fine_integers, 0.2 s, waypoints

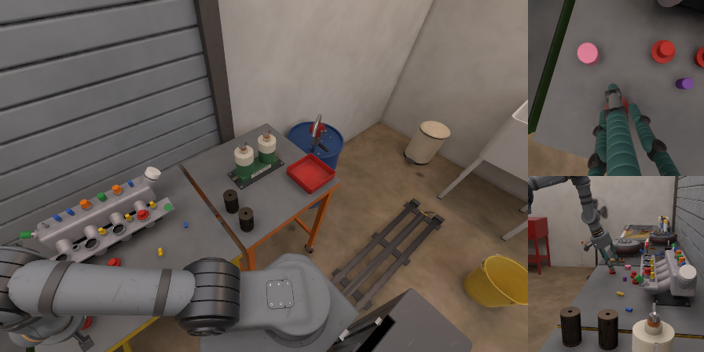R 455 491 881, 35 21 -92, 84 -51 20, 41. Base. Camera 2 121 1710, 52 -40 -76, -61 -79 0
45503,49079,88075,-26504,-15492,-6455,4111,0,0,0

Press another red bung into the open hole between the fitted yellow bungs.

45568,49210,87862,-26477,-15494,-6468,4111,0,-2,6
